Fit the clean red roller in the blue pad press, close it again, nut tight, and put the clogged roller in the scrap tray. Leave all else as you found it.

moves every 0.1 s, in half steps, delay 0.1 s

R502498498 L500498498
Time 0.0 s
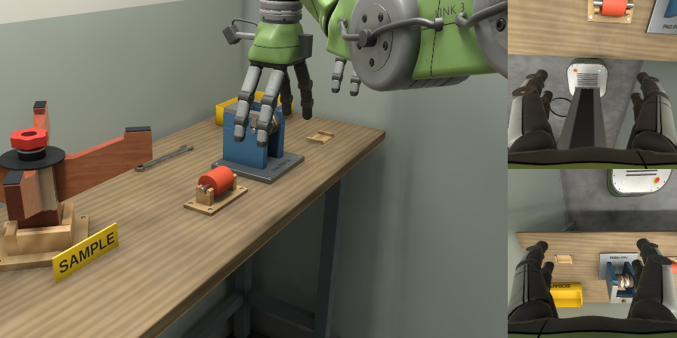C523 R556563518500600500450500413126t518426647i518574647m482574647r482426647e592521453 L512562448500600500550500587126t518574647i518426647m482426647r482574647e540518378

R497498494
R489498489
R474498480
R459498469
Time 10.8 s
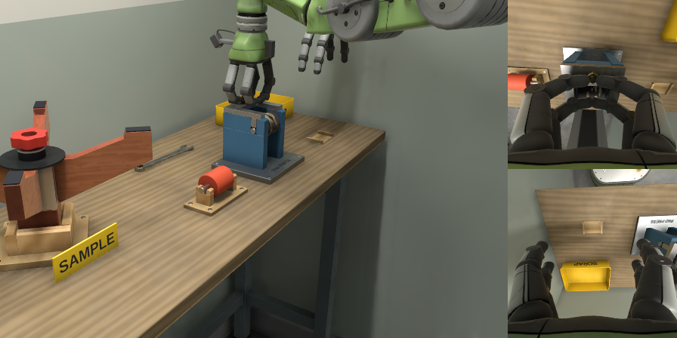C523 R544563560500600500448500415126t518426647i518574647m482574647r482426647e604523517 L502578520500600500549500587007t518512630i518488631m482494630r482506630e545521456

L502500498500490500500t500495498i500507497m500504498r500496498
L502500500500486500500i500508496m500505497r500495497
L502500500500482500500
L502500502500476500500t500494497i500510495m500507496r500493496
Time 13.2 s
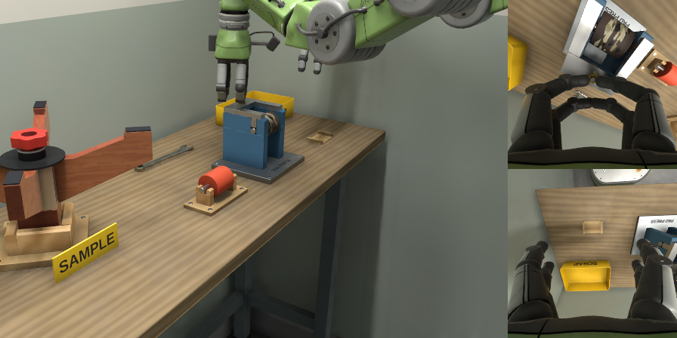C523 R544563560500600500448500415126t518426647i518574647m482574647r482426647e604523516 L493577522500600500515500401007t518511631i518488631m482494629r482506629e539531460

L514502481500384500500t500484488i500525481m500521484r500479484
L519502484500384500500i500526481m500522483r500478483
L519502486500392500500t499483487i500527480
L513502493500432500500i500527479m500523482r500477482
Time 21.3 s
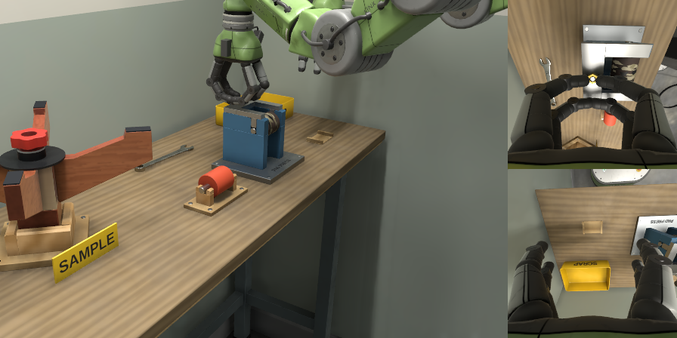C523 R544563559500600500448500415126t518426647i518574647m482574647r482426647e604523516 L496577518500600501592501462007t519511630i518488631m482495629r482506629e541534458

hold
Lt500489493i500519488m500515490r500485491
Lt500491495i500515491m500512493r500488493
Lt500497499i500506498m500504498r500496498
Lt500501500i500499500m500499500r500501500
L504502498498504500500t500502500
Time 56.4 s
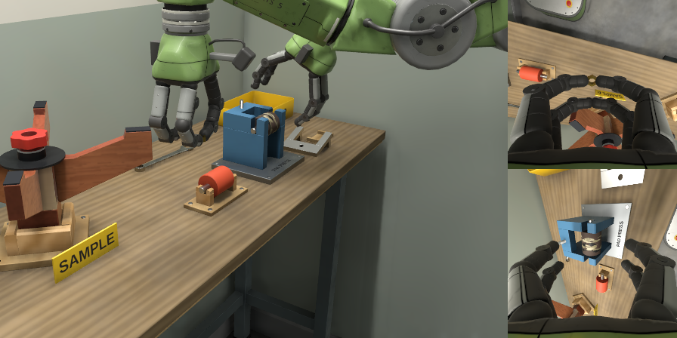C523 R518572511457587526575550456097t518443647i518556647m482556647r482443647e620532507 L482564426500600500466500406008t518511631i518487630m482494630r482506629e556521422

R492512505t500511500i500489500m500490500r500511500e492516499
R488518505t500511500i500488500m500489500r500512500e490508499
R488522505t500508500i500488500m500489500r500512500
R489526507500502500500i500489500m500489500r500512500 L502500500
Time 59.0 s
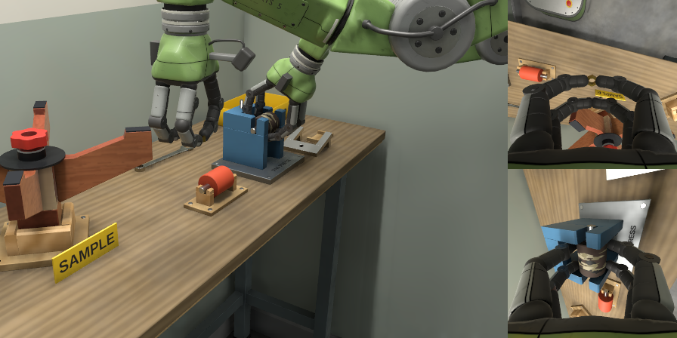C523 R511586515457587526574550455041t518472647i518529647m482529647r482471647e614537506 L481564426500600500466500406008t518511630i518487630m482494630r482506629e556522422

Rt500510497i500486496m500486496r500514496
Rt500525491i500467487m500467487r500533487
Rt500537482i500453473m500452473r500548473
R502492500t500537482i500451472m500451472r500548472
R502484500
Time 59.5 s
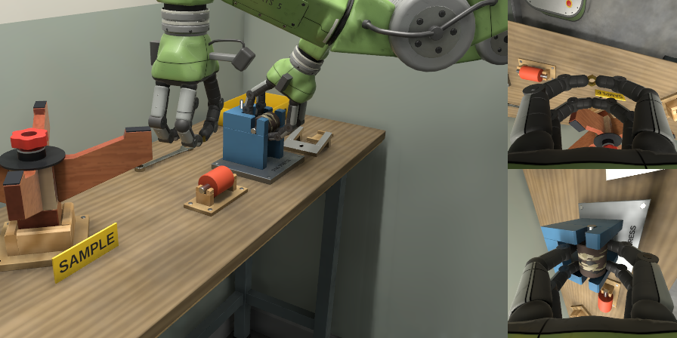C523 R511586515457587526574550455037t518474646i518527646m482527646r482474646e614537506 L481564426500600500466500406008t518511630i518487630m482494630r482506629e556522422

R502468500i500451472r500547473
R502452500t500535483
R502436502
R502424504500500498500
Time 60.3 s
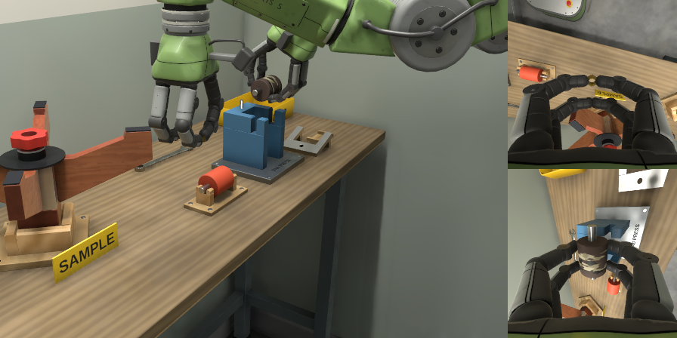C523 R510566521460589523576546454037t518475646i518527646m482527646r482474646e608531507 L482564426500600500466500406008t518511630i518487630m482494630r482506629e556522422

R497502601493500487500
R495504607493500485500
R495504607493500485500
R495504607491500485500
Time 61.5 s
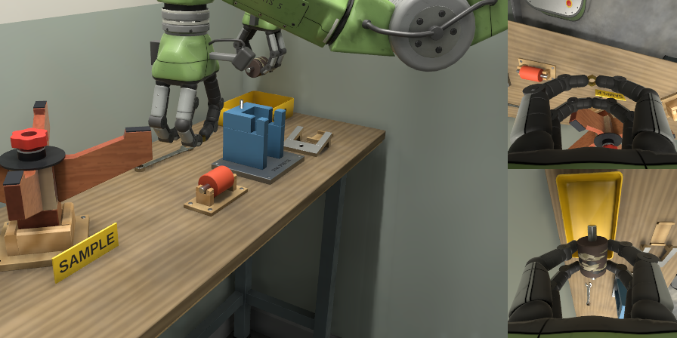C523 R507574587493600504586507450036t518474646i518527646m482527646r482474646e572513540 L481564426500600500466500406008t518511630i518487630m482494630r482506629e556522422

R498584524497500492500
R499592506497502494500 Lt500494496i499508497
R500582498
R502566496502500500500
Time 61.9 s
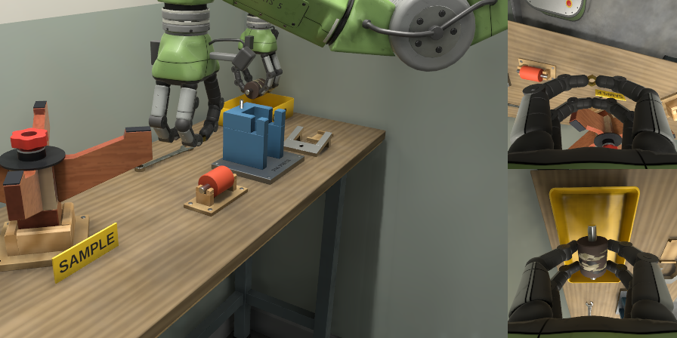C523 R506592592500600499586500449036t518475646i518527646m482527646r482474646e566514546 L482564426500600500466500406008t518511630i518487631m482494630r482506629e556522422

R501544494
R499526494
R500512496
Li499509495
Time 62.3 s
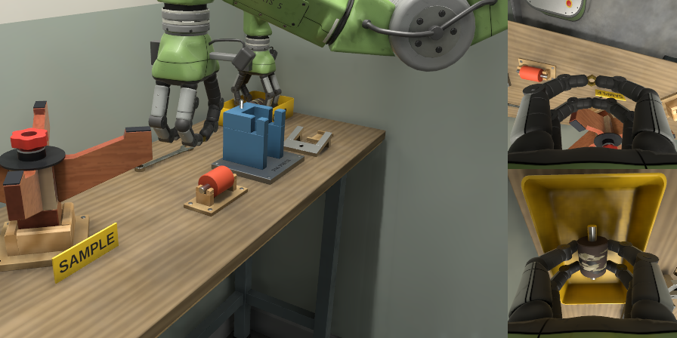C523 R506601592500600500586500449036t518475646i518527646m482527646r482474646e565515547 L482564426500600500466500406008t518511630i518487631m482494630r482506629e556522422

hold
hold
hold
hold
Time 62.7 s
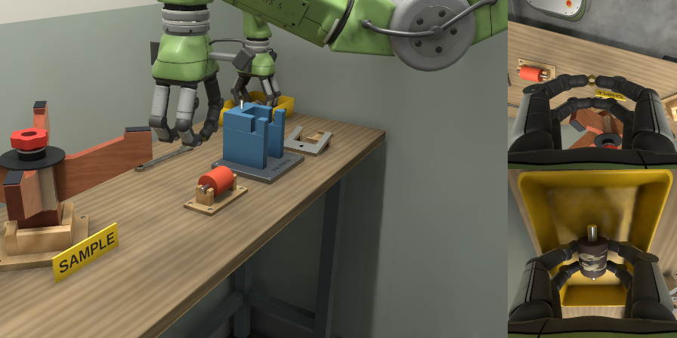C523 R506602592500600500586500449036t518475646i518527646m482527646r482474646e565515547 L482564426500600500466500406008t518511630i518487631m482494630r482506629e556522422

R502498498
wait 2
R504496498t500532485i500455475m500455476r500543477
R504498498500502500500t500515495i500477493m500477493r500521493
Rt500499500i500500501m500500501r500500501
Ri500501500m500501500r500499500
Rt500499500i500501500m500501500r500499500
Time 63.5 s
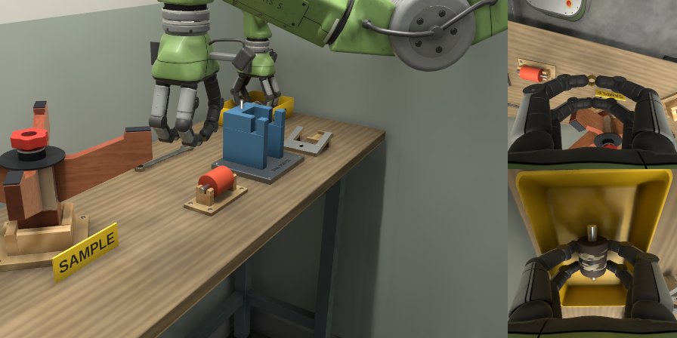C523 R506602592500600500586500448040t518473646i518529647m482529647r482473646e565516547 L482564426500600500466500406008t518511630i518487631m482494630r482506629e556522422

R502498498t500499499i500501499m500501499r500499499
R502488498t500497500i500503500m500503500r500497500
R502476498t500492500i500507499m500507499r500492500
R502456498t500493501i500506500m500506500
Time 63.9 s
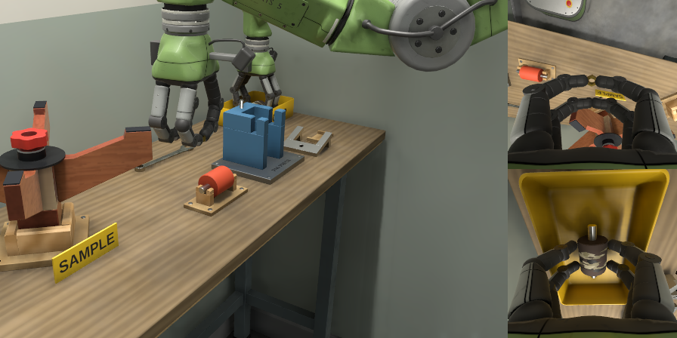C523 R506599592500600500586500448048t518469646i518532646m482532646r482469646e566515546 L481564426500600500466500406008t518511630i518487631m482494630r482506629e556522422

R504436498i500504500m500504500
R504416498500500502500
R504404496
R503400486502500502500 Lt500495497i499509495
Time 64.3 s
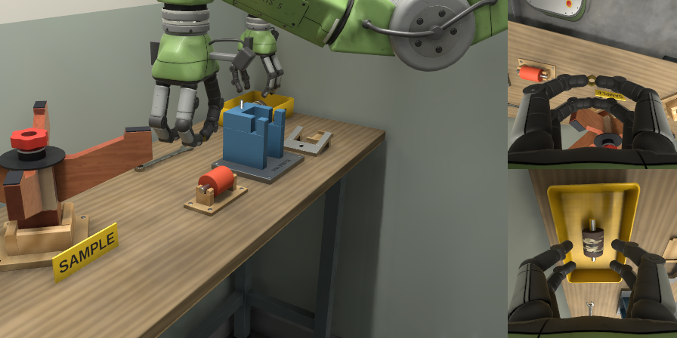C523 R506583591498600501586502448056t518464647i518536646m482536646r482464646e569513544 L482564426500600500466500406008t518511630i518487631m482494630r482506629e556522422

R499406470502500502500
R497426446500500502500
R494448426500500504500
R492472408502500504500
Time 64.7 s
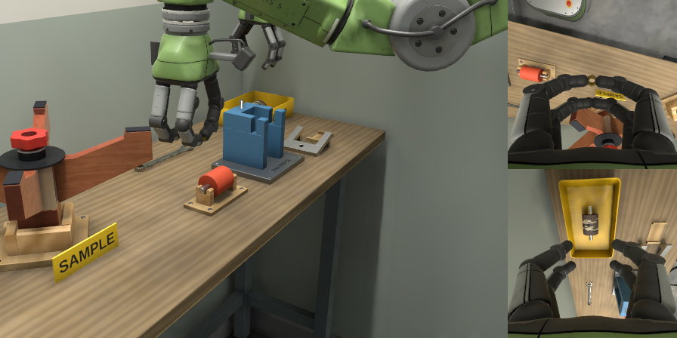C523 R505566581495600503586505448056t518464647i518536646m482536646r482464646e572512537 L482564426500600500466500406008t518511630i518487630m482494630r482506629e556522422

R491488396502500504500
R491498394
R491500394500500504500 Li499509495
R491500396503500506500 Li499509495
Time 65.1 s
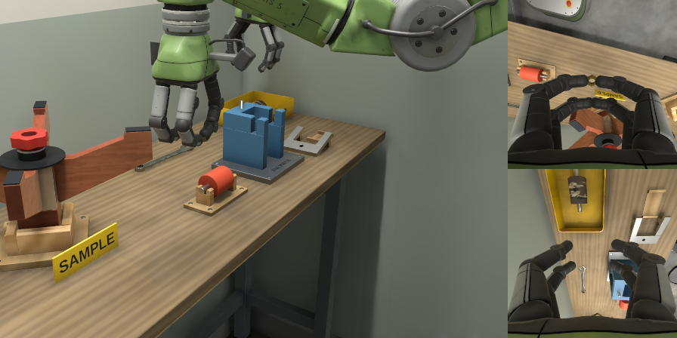C523 R503565558492600505585509448056t518464647i518536646m482536646r482464646e577517525 L482564426500600500466500406008t518511630i518487630m482494630r482506629e556522422

R491500396503498506500 Li499509495
R491500396502498504500 Li499509495
R491500396500500504500 Li499509495
R491500396500500504500 Li499509496
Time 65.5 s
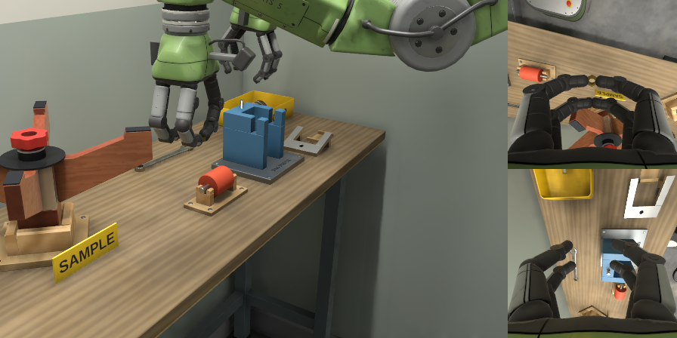C523 R500565536488599507585514449056t518464647i518536646m482536646r482464646e581521515 L482564426500600500466500406008t518511630i518487630m482494630r482506629e556522422

R491500396503500506500 Li499509496
R491500396503500506500 Li499509496
R491498394501500506500 Li499509495
R493498396501500506500 Li499509495
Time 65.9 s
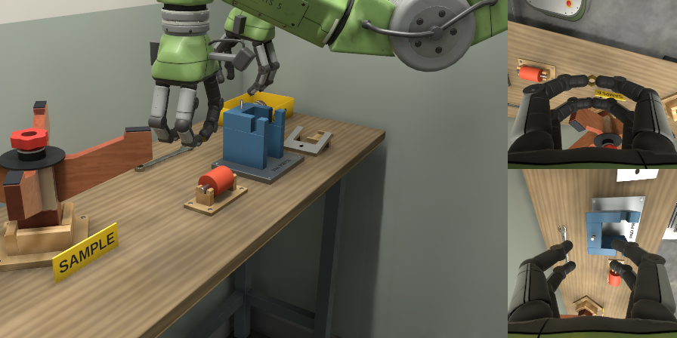C523 R497565513484598510584518449056t518464647i518536646m482536646r482464646e582523507 L481564426500600500466500406008t518511630i518487630m482494630r482506629e556522422

R493498398502498504500 Li499509495
R491500396502498504500 Li499509495
R491500396501500506500 Li499509495
R491506400501500506500 Li499509495
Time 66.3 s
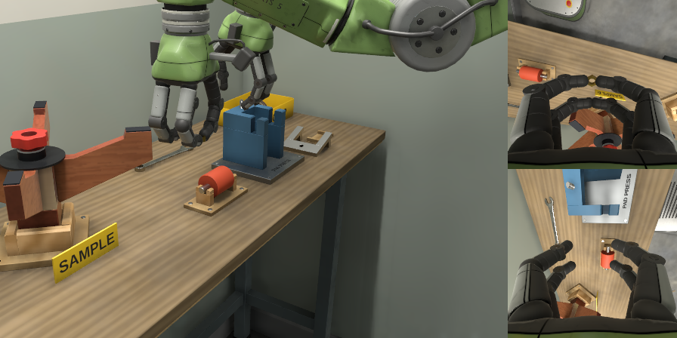C523 R495565490481597512584522450056t518464647i518536646m482536646r482464646e580523498 L481564426500600500466500406008t518511630i518487630m482494630r482506629e556522422

R492516406 Lt500495498i499509496
R495538424500500504500 Li499509496
R497556446500500504500 Li499509496
R500566472500498504500 Lt500494497i499508496
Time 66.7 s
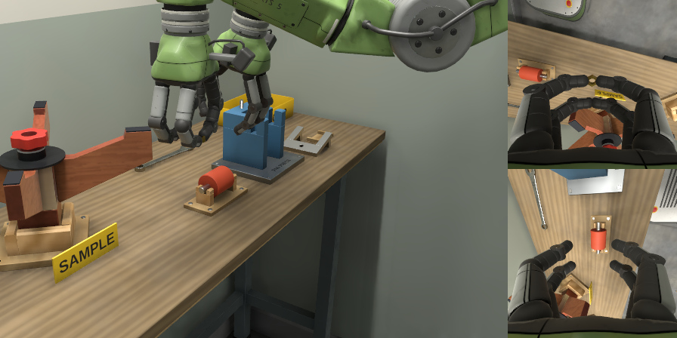C523 R493573473479597513583525450056t518464647i518536646m482536646r482464646e577525491 L481564426500600500466500406008t518511631i518487630m482494630r482506629e556522422

R501564490 Li498508496
R504548500 Li498508496
R504530502 Li498508496
R502514502 Li498508496
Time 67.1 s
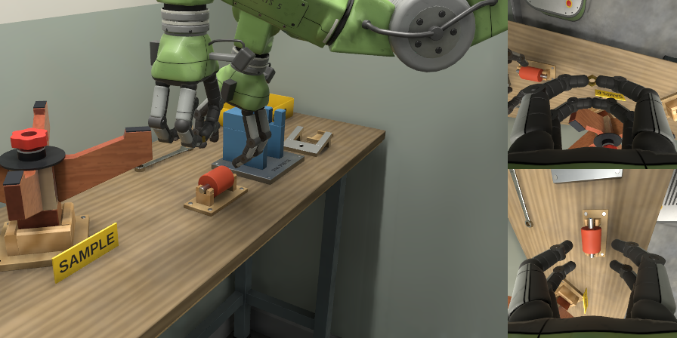C523 R493584471478597513583526451056t518464647i518536646m482536646r482464646e578529491 L481564426500600500466500406008t518511631i518487630m482494630r482506629e556522422

Li498508496
Li498508496
Li498508496
Li498508496
Li498508496
Li498508496
Lt501494496i498508496
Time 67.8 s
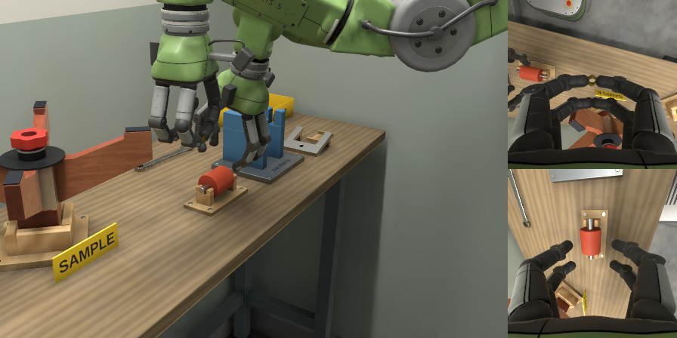C523 R493584471478597513583526451056t518464647i518536646m482536646r482464646e578529491 L481564426500600500466500406008t518511631i518487630m482494630r482506629e556522422

Li498508496
Li498508496
Li498508496
Li498508496
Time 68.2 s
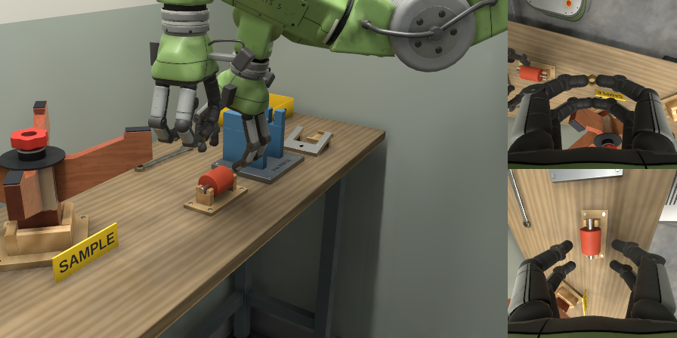C523 R492584471478597513583526451056t518464647i518536646m482536646r482464646e578529491 L481564426500600500466500406008t519511630i518487630m482494630r482506629e556522422

R502498502 Li498508496
R502498504 Li498508496
Li499508496
Li499508496
Li499508496
Li499508496
R502504502
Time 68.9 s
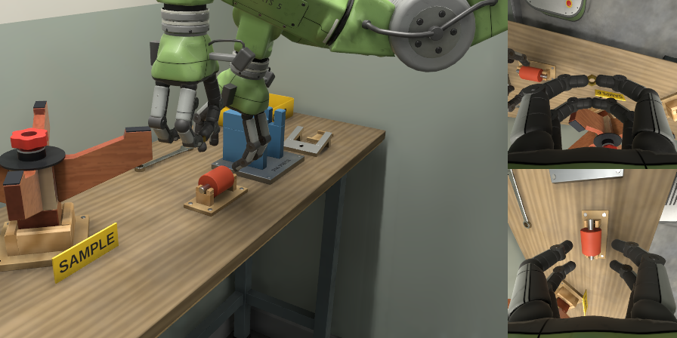C523 R492584472478597513583526451056t518464647i518536646m482536646r482464646e578529491 L481564426500600500466500406008t519511630i518487630m482494630r482506629e556522422

R498512502500502500500
R495526506
R489544509
R487550509500502502500
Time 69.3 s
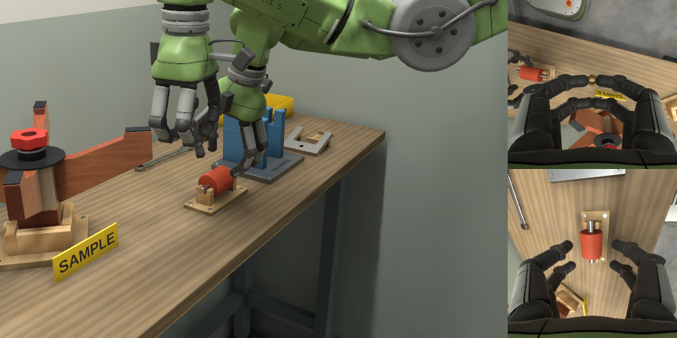C523 R491590473478597513583526450056t518464647i518536646m482536646r482464646e577530491 L481564426500600500466500406008t519511630i518487630m482494630r482506629e556522422

R489544509
R495536506
R498524504
R500514502
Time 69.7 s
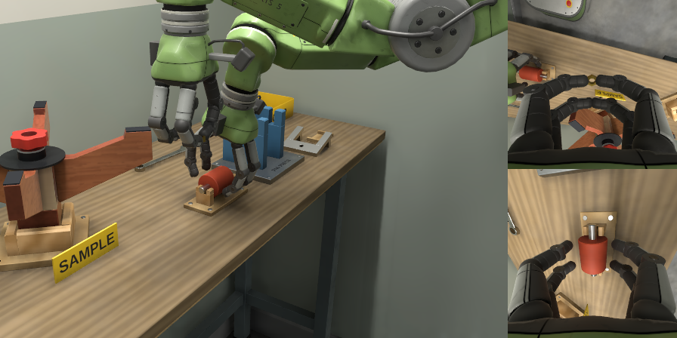C523 R489599474478597514582526450056t518464647i518536646m482536646r482464646e575532491 L481564426500600500466500406008t519511630i518487630m482494630r482506629e556522422

hold
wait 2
Rt500505500i500495500m500495500r500505500
hold
Rt500505500i500495500
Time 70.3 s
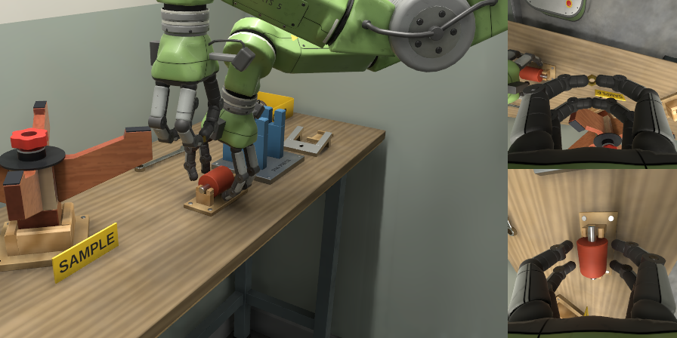C523 R488599474477596514582526450052t518466647i518534647m482534646r482466646e575532491 L481564426500600500466500406008t519511630i518487630m482494630r482506629e556522422

Rt500505500i500495500m500495500r500504500
Rt500505500i500495500m500495500r500504500
Rt500505500i500495500r500504500
Rt500501500i500499500m500501500r500504500
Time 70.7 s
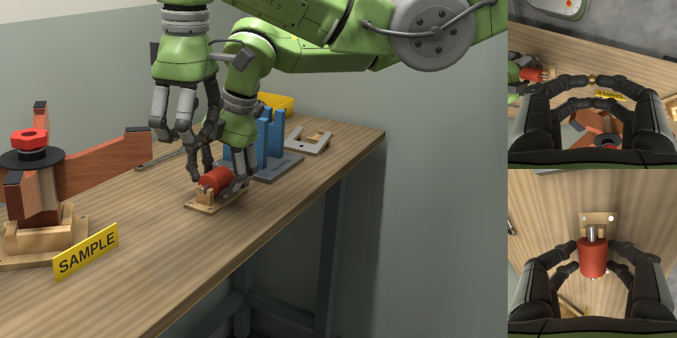C523 R488599474477596514582526450041t518472647i518529647m482529646r482471646e575532491 L481564426500600500466500406008t519511630i518487630m482494630r482506629e556522422

Ri500501500m500501500r500504501
Rt500508498i500490498m500490498r500509499
Rt500523492i500468488m500469489r500528489
Rt500534484i500453475m500453476r500544476
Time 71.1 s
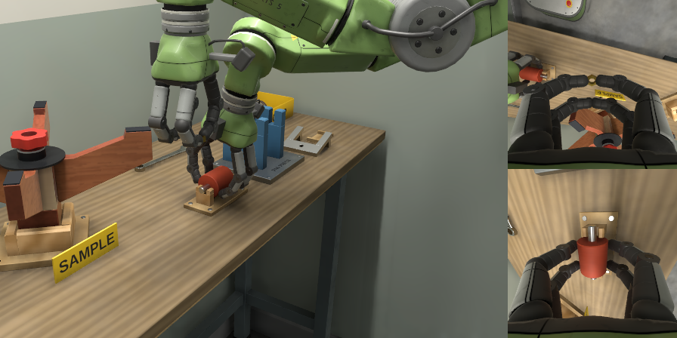C523 R488599474477596514582526450038t518474647i518528646m482528646r482474646e575532491 L481564426500600500466500406008t519511630i518487630m482494630r482506629e556522422

Rt500537481i500450470m500451472r500548471
R502492500i500450471r500547473
R502486500t500535482r500546473
R504472500
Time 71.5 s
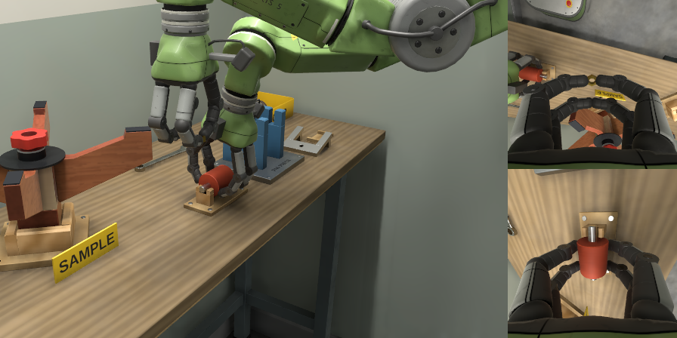C523 R488598474477596514582526450036t519475646i518527646m482527646r482475646e575532491 L481564426500600500466500406008t519511630i518487630m482494630r482506629e556522422

R504456502
R502436500
R502420500502500504500
R504414504505500506500
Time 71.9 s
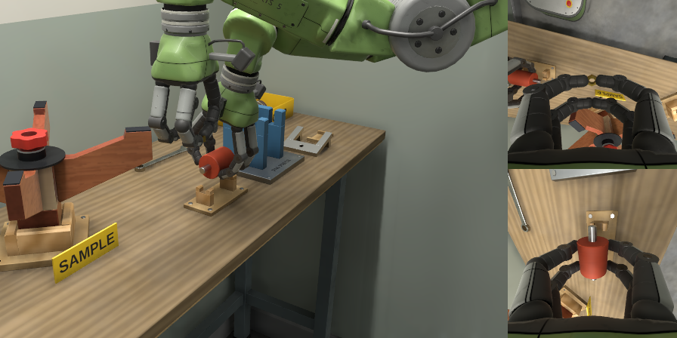C523 R488586474476596514582528450036t519475646i518527646m482527646r482475646e576529492 L481564426500600500466500406008t519511630i518487630m482494630r482506629e556522422

R509420509505500506500
R514430517505500506500
R519444528505500508500
R526458542505500508500
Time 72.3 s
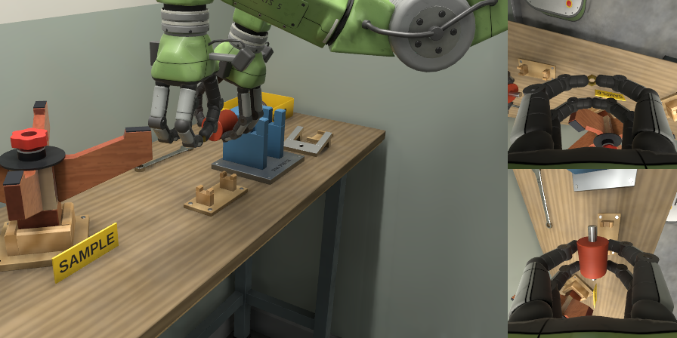C523 R491571478471594517581534451036t519475646i518527646m482527646r482475646e580528493 L481564426500600500466500406008t519511630i518487630m482494630r482506629e556522422

R533472553507500507500
R538484565507502507500 Lt499494496i501508496
R543494577507502509500 Li501508496
R547498582507500509500 Li501508496
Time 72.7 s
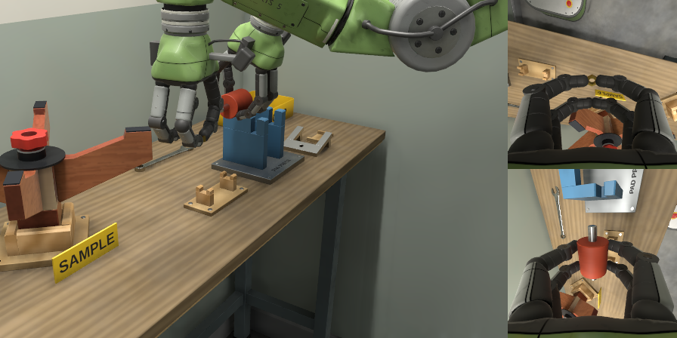C523 R498567492465591521578541452036t519475646i518527646m482527646r482475646e591531499 L481564426500600500466500406008t518511630i518487630m482494630r482506629e556522422

R552500586507500509500 Li501508497
R549500584507500509500 Li501508497
R543504575507500509500 Lt500495497i501508496
R533512557 Li501509495
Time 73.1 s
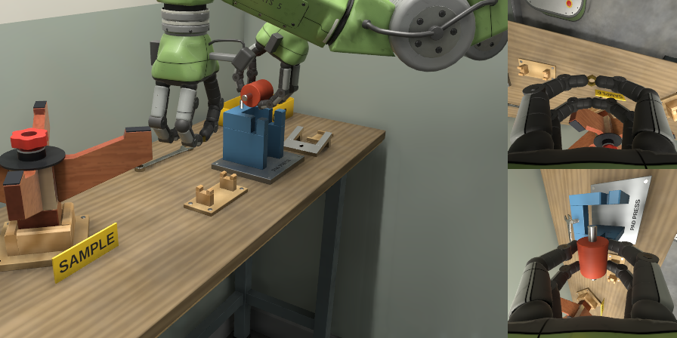C523 R508567509458587524575548455036t519475646i518527646m482527646r482475646e606536505 L482564426500600500466500406008t518511630i518487631m482494630r482506629e556522422

R523526538504502504500 Li501509495
R514532521 Li501509496
R507528507
R502516502500500500500
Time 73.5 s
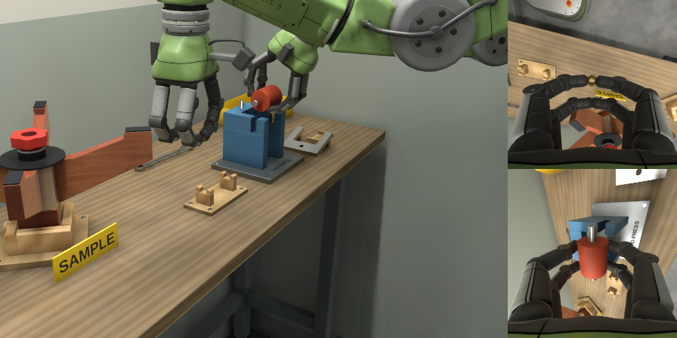C523 R511573515457586526574550455036t519475646i518527646m482527646r482475646e612538506 L481564426500600500466500406008t518511630i518487631m482494630r482506629e556522422

hold
hold
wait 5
R502504500
R502510500
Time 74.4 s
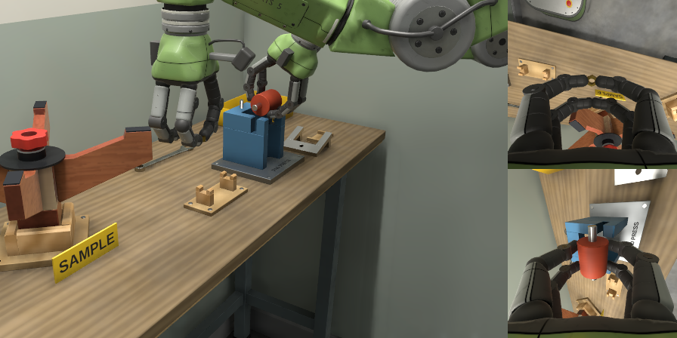C523 R510574515457586526574550455036t519475646i518527646m482527646r482475646e612538506 L481564426500600500466500406008t518511630i518487631m482494630r482506629e556522422

R502514500
R502518500
R502520500
R502522500
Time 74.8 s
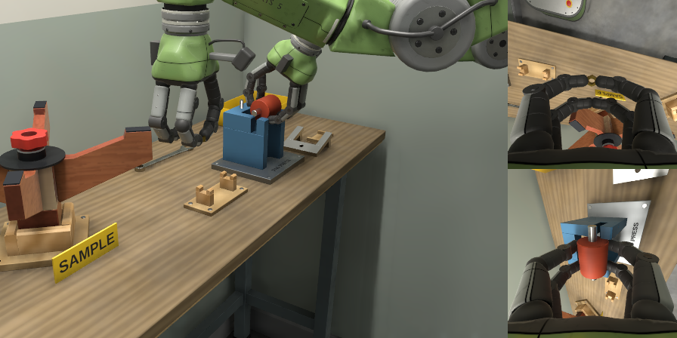C523 R510578515457586526574550455036t519475646i518527646m482527646r482475646e613539506 L481564426500600500466500406008t518511630i518487631m482494630r482506629e556522422

R502528500
R504532500
R504524500
R504514500
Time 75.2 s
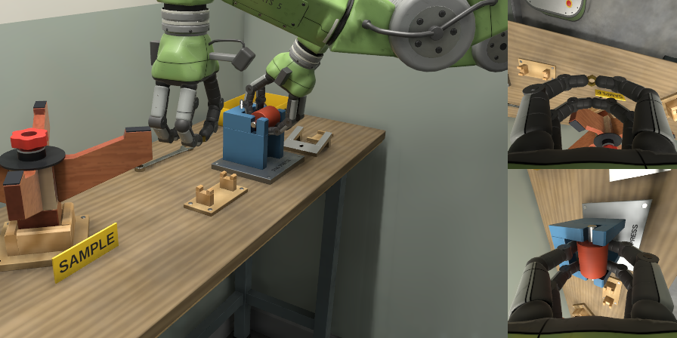C523 R510585515457586526574550455036t519475646i518527646m482527646r482475646e613541506 L481564426500600500466500406008t518511630i518487631m482494630r482506629e556522422

R502508500
hold
hold
Rt500527489i500460481m500461482r500537482 Lt500495498i501509495
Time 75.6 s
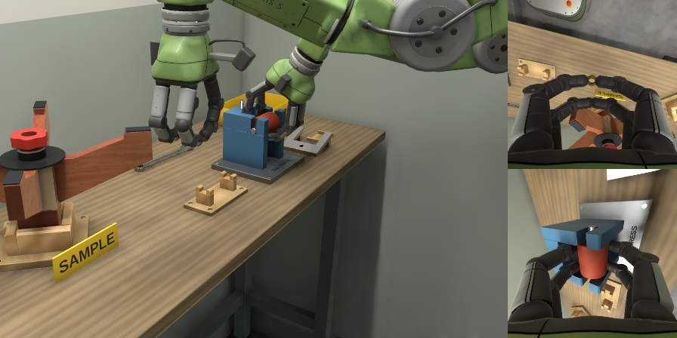C523 R510586515457586526574550455036t519475646i518527646m482527646r482475646e613541506 L482564426500600500466500406008t518511630i518487631m482494630r482506629e556522422

R502498500500502500500t500510497i500485496m500485496r500514496
Rt500499500i500500501m500500501r500500501
Rt500499500i500501500m500501500r500499500
Rt500499500i500501500m500501500r500499500
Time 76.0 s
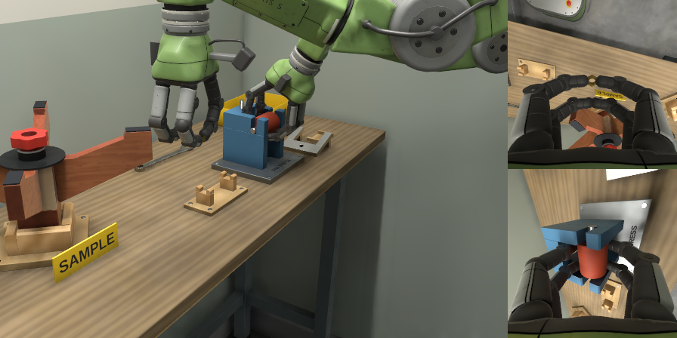C523 R510586515457586527574550455041t519472646i518530647m482530646r482472646e613541506 L482564426500600500466500406008t518511631i518487630m482494630r482506629e556522422

Rt500499499i500501499m500501499r500499499
R506492497t500495500i500505500m500505500r500494500
R512482495t500490500i500509500m500509500r500490500
R519462490i500507500m500507500
R523448488t500496500i500503500m500503500r500495500
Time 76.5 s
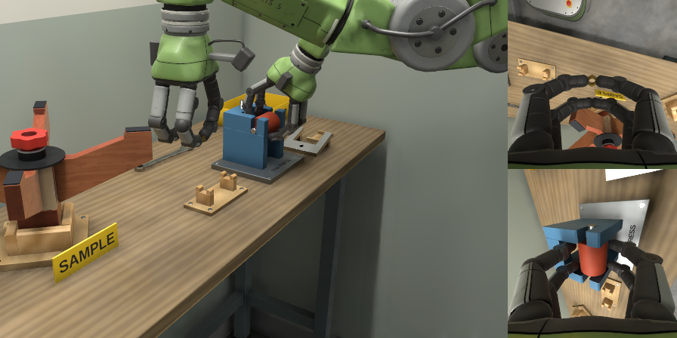C523 R512583514457587526574550455054t519465646i518536646m482536646r482466646e615540506 L481564426500600500466500406008t518511631i518487630m482494630r482506629e556522422

R519438490499500494500
R514436499499502488500
R516448517499502484500
R523466536500502480500
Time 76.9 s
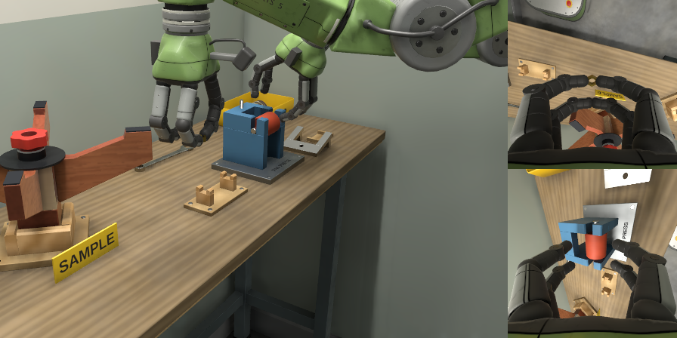C523 R515570513462589526576546454058t519463646i518537646m482537646r482463646e612536506 L482564426500600500466500406008t518511631i518487630m482494630r482506629e556522422

R535482555500502472500
R544494566497504466500
R544502564497504468500
R539510557499502470500
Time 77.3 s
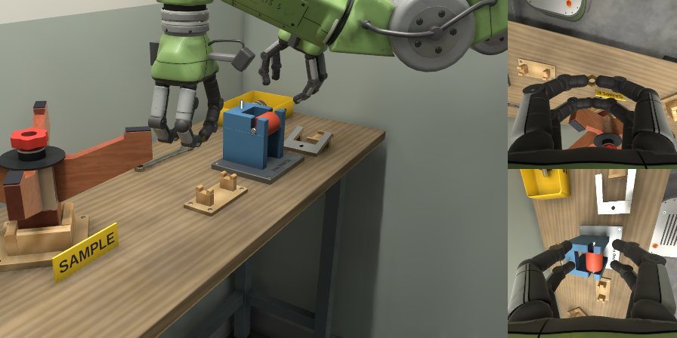C523 R524568525482595525583528452058t519463646i518537646m482537646r482463646e608531507 L481564426500600500466500406008t518511631i518487630m482494630r482506629e556522422

R532520549500502472500
R526530540500504474500
R519544528500502476500e478486506 Le500502500
R514554519500502480500
